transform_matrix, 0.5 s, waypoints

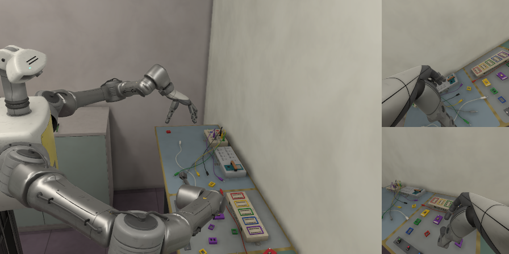R 635 -141 161, -3 62 -79, 100 5 0, 9, tips 17 33 122, 18 69 124, 7 47 80, -11 43 71. L 636 222 335, 0 0 -100, -100 0 0, 104, tips 9 10 133, 25 -112 135, 7 -113 135, -11 -113 131. Base. Camera 291 -998 901, 28 86 -42, 96 -28 5
right matrix: -0.037 0.999 -0.030 0.635 0.786 0.048 0.616 -0.141 0.617 -0.001 -0.787 0.161; gripper: 0.009; thumb: 0.017 0.033 0.122; index: 0.018 0.069 0.124; middle: 0.007 0.047 0.080; ring: -0.011 0.043 0.071
left matrix: 0.000 -1.000 -0.002 0.636 -1.000 0.000 0.003 0.222 -0.003 0.002 -1.000 0.335; gripper: 0.104; thumb: 0.009 0.010 0.133; index: 0.025 -0.112 0.135; middle: 0.007 -0.113 0.135; ring: -0.011 -0.113 0.131
base: 0.000 0.000 0.000

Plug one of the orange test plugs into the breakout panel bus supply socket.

right matrix: -0.037 0.999 -0.031 0.635 0.788 0.048 0.614 -0.140 0.615 -0.002 -0.789 0.161; thumb: 0.016 0.033 0.122; index: 0.018 0.068 0.124
left matrix: 0.000 -1.000 -0.002 0.636 -1.000 0.000 0.001 0.222 -0.001 0.002 -1.000 0.335
base: -0.040 -0.089 -0.087
